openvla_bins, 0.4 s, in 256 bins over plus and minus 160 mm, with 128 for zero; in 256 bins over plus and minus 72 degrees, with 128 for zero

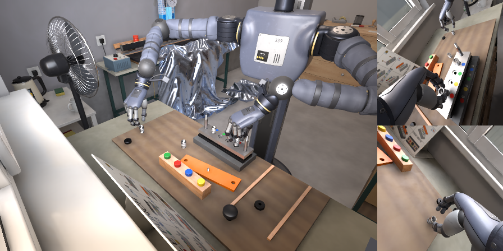R -204 -19 958, 0 84 54, -43 49 -76, 30, tips 15 25 125, 23 69 125, 6 69 125, -10 41 66, -21 39 59. L 172 43 801, -1 83 56, 100 -3 7, 13, tips 15 -32 124, 24 -60 125, 6 -60 125, -10 -42 57, -21 -41 52. Base. Camera 596, -1 -82 -57

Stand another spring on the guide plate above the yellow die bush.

130 142 140 128 128 128 75 128 130 128 128 126 128 128 127 128 128 128 128 128 128 128 126 131 130 128 128 128 0 128 128 128 128 128 128 128 128 128 128 128 129 127 129 129 128 128 128
